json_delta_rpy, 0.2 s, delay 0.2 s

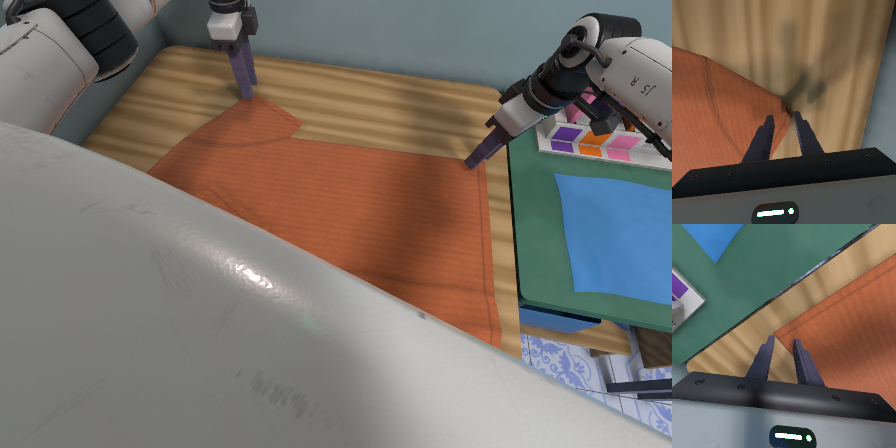R 643 -14 830, 10 20 -97, -90 44 0, 34. L 584 503 845, 0 0 -100, 91 42 0, 37. Base. Head 29 60. Camera 129 32 1307, 44 24 -87, 48 -88 0

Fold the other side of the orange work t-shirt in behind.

{"right": {"position": {"x": -0.2, "y": -0.2, "z": -3.6}}, "left": {"position": {"x": -0.3, "y": 0.2, "z": -9.0}, "rotation": {"roll": 0.1, "pitch": -0.4, "yaw": 0.4}}}
